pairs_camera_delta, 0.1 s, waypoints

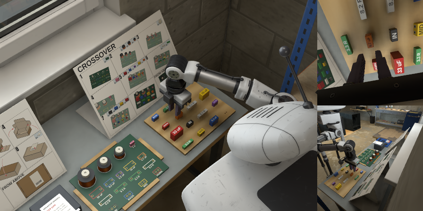R 58 16 1718, 0 63 77, 70 55 -45, 23. Base. Camera 2180, 0 -63 -77

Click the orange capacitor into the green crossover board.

position x=+18 y=-3 z=+15 rotation rx=+0.4 ry=+0.2 rz=-0.3 | base forward=+0 left=-1 turn_left=+0.0
